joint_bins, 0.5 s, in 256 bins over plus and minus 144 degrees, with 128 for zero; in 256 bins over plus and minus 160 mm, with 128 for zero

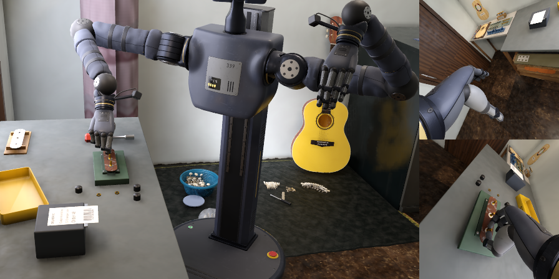R joints 115 73 -135 131 58 -38 39, 434 -239 37, 0 0 -100, 85 53 0, 1, tips 17 34 106, 18 57 108, 6 44 64, -9 41 58, -21 40 52. L joints 22 92 27 118 97 -99 29, 374 410 345, 0 0 -100, -100 0 0, 96, tips 15 12 123, 21 -106 124, 4 -106 125, -13 -107 122, -28 -104 102. Torso joints 588. Camera 1607 669 740, -83 -39 -40, -45 89 6

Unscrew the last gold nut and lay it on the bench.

121 127 137 118 169 126 67 0 128 128 128 128 128 128 128 129 127 127 128 127 127 129 127 128 129 128 127 129 129 128 255 128 128 128 128 128 128 128 128 128 128 128 128 128 128 128 125
